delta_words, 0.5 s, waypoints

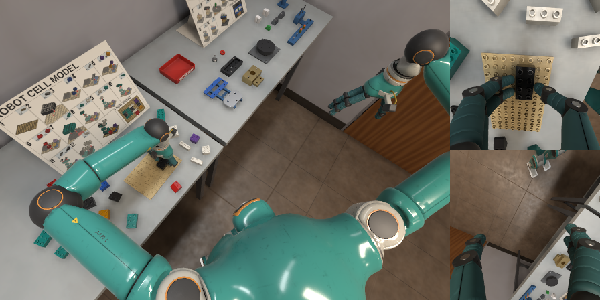R 464 530 411, 0 100 1, -100 0 8, 126, tips 0 -75 146, 12 74 147, -12 74 147. L -134 836 352, -3 100 3, 85 4 -53, 31, tips 0 23 144, 12 -25 146, -12 -25 146. Base. Camera 875, 11 89 44, 99 -12 0

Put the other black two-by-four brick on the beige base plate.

R down 1 tipaway 0 L left 66 up 30 near 44 ccw 17 tipright 1 open 60t500531501i500471500m500471500 B500500500
